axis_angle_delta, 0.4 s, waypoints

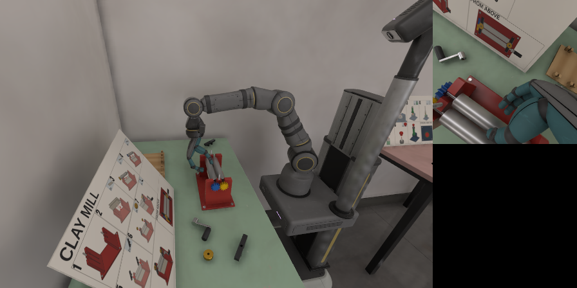R 468 20 113, -65 25 -72, 74 -2 -67, 33, tips 12 16 105, 18 62 105, 3 62 105. Base. Camera 567 614 536, -19 -85 -48, -98 19 5

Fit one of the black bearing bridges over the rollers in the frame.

position: -1.0 -4.6 4.4; rotation: -0.46 -0.65 -0.60 9.2; gripper: 2.8; thumb: 0.0 0.2 0.0; index: 0.0 -0.2 0.1; middle: 0.0 -0.2 0.0
base: 0.0 0.0 0.0
